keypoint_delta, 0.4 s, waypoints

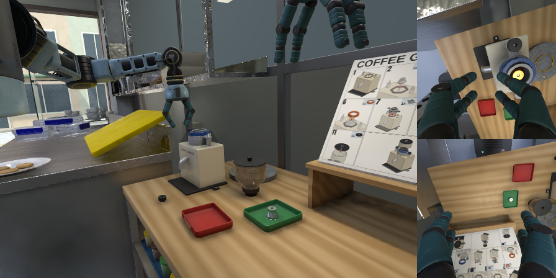R 175 -65 400, 0 100 0, -36 0 93, 112, tips 19 -66 131, 19 66 131, -19 66 131, -19 -66 131. L -110 89 840, 1 100 2, 97 -2 26, 33, tips 18 25 131, 19 -24 131, -19 -24 131, -19 24 131. Base. Camera 324, -1 18 98, 100 6 0

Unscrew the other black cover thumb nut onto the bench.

R500500500501500500501501500 L534494589493499505499498521t500500500i500500500m500501500r500500500 B500500500
